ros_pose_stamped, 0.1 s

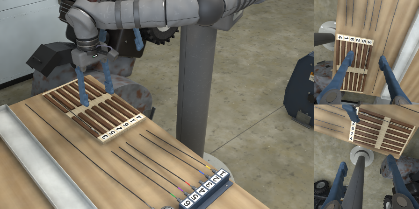R 400 -115 1053, 0 0 -100, 14 -99 0, 124. L 579 -89 958, 2 8 -100, 96 -28 0, 80. Camera 1296 519 1593, -71 -39 -59, -49 87 0
right_pose: {position: {x: 0.3995, y: -0.1147, z: 1.0530}, orientation: {x: -0.997, y: -0.072, z: 0.000, w: 0.001}}
right_gripper: {position: 0.1240}
left_pose: {position: {x: 0.5794, y: -0.0886, z: 0.9583}, orientation: {x: -0.800, y: -0.598, z: -0.033, w: 0.026}}
left_gripper: {position: 0.0799}

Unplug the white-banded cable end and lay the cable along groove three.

finished: true
